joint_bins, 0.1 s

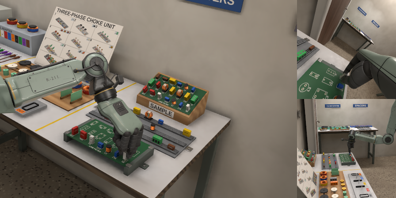R joints -9 3 97 -39 -89 71, 552 -57 62, 2 -6 -100, 40 -91 6, 0, tips 19 43 148, 22 66 150, 8 54 75, -13 52 68. Torso joints 747. Base. Camera 213 -753 628, 44 78 -45, 89 -43 12

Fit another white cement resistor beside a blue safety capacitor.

128 128 127 128 129 129 0 128 128 128 128 128 128 128 128 128 128 128 128 128 128 128 128
